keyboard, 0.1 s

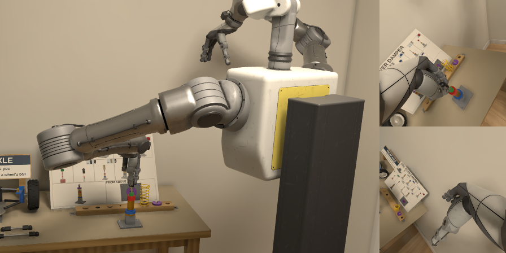R 102 150 1877, 0 100 0, -65 0 76, 104, tips 9 -10 133, 25 112 135, 7 113 135, -11 113 131. L -166 571 1680, -1 100 0, -12 0 -99, 5, tips 17 -40 134, 26 -62 135, 7 -60 134, -11 -44 67. Base. Camera 734, 1 21 98, 100 -6 0

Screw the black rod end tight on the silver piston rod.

L> a1 r1 e11 x5 thumb 0 0 -1 ring 0 0 -2
